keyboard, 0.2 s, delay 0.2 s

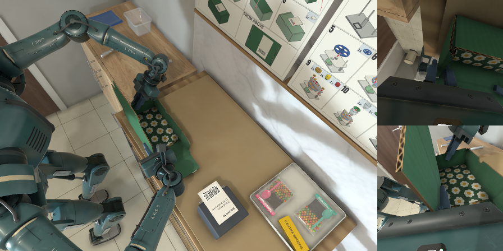R -133 734 367, -50 37 79, 84 -2 54, 3. L -200 746 562, -52 79 -31, 56 4 -83, 17. Base. Camera 815, 2 85 53, 100 -2 0

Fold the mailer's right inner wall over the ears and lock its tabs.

R> x3 L> d2 w2 i1 e1 j1 x1
